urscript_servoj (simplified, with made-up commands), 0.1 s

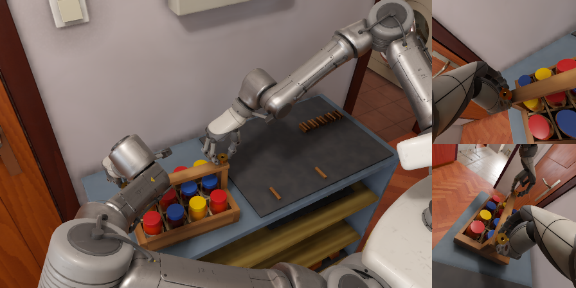R joints 115 48 -109 114 102 -24 14, 592 23 178, 0 -1 -100, 34 94 -1, 24, tips 15 29 134, 26 69 135, 7 69 135, -11 45 61. L joints 109 76 -118 119 62 -44 77, 669 290 176, 0 0 -100, -100 4 0, 24, tips 15 -32 134, 26 -72 135, 7 -71 135, -11 -45 61. Torso joints 633. Base. Camera 18 555 944, 55 -49 -68, -65 -76 2
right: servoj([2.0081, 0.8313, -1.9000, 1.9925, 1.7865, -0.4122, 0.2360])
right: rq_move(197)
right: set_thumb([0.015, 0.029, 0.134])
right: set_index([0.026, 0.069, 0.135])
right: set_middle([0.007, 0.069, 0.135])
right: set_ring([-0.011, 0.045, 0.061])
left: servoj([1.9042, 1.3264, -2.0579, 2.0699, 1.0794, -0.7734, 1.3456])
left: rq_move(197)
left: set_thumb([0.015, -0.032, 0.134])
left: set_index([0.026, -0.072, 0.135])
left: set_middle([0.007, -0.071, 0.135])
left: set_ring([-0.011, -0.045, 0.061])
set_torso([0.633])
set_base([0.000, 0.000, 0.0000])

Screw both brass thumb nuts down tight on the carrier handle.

right: servoj([2.0634, 0.8246, -2.0317, 2.0654, 1.3193, -0.3638, 0.8707])
right: rq_move(234)
right: set_thumb([0.016, 0.042, 0.131])
right: set_index([0.025, 0.063, 0.134])
right: set_middle([0.007, 0.068, 0.134])
right: set_ring([-0.011, 0.046, 0.061])
left: servoj([1.9267, 1.3434, -2.0910, 2.0333, 1.2155, -0.6021, 1.0211])
left: rq_move(234)
left: set_thumb([0.015, -0.042, 0.131])
left: set_index([0.024, -0.066, 0.134])
left: set_middle([0.007, -0.065, 0.133])
left: set_ring([-0.011, -0.046, 0.061])
set_torso([0.634])
set_base([0.000, 0.000, 0.0002])
